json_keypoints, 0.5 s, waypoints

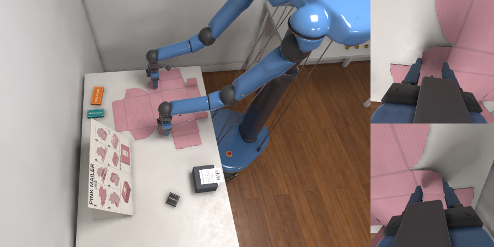R 575 -208 820, 0 4 -100, 0 -100 -4, 54. L 573 129 821, 0 -5 -100, 1 -100 5, 53. Base. Camera 707 859 2180, -16 -47 -87, -97 23 5
{"right": {"points": [574.7, -213.4, 939.6, 574.9, -171.6, 821.2, 575.1, -245.2, 818.1]}, "left": {"points": [572.9, 134.8, 940.5, 573.4, 92.2, 822.4, 572.7, 165.6, 818.8]}, "base": [0.0, 0.0, 0.000]}

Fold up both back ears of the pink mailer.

{"right": {"points": [570.2, -200.5, 980.2, 573.9, -127.6, 878.7, 574.2, -193.6, 855.5]}, "left": {"points": [568.0, 122.6, 980.5, 572.1, 49.1, 879.4, 571.9, 115.2, 855.7]}, "base": [0.1, 0.1, 0.000]}
